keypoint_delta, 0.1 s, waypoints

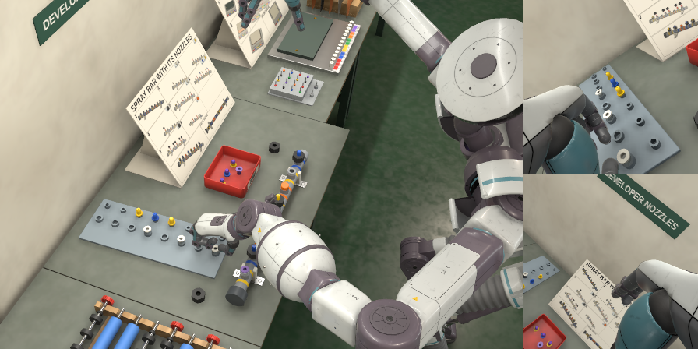R 63 898 1356, 0 100 0, -99 0 10, 119, tips 21 -14 152, 30 130 154, 6 130 155. L -78 1349 974, -7 100 2, 94 7 -35, 12, tips 24 -35 133, 26 -80 136, 9 -54 93. Base. Camera 1398, 3 73 68, 100 -4 0

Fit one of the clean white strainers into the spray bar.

R500500500t500500500i500500500 L499497501497500502505501499t500500500i500501500m500500499 B500500500
